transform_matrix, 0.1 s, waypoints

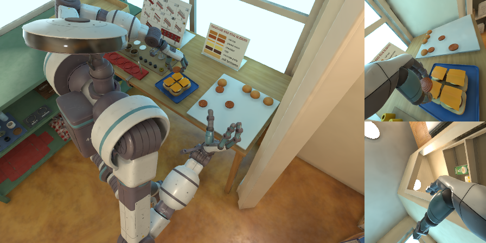R 326 -288 1249, 48 34 81, -7 -91 42, 119, tips 21 -14 152, 30 130 154, 6 130 154. L 551 294 942, 0 0 -100, -74 68 -1, 46, tips 21 -23 153, 34 -88 155, 9 -90 155. Base. Camera -79 -601 1998, 32 45 -83, 77 -64 -5
right matrix: -0.876 -0.067 0.478 0.326 0.254 -0.906 0.339 -0.288 0.411 0.418 0.810 1.249; gripper: 0.119; thumb: 0.021 -0.014 0.152; index: 0.030 0.130 0.154; middle: 0.006 0.130 0.154
left matrix: -0.676 -0.737 0.005 0.551 -0.737 0.676 -0.005 0.294 0.000 -0.007 -1.000 0.942; gripper: 0.046; thumb: 0.021 -0.023 0.153; index: 0.034 -0.088 0.155; middle: 0.009 -0.090 0.155
base: 0.000 0.000 0.000

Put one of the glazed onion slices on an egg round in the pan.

right matrix: -0.877 -0.070 0.475 0.325 0.254 -0.906 0.337 -0.287 0.407 0.417 0.813 1.250; middle: 0.006 0.130 0.155
left matrix: -0.675 -0.737 0.003 0.547 -0.737 0.675 -0.005 0.293 0.001 -0.006 -1.000 0.926; gripper: 0.031; thumb: 0.021 -0.027 0.153; index: 0.034 -0.086 0.154; middle: 0.009 -0.088 0.154
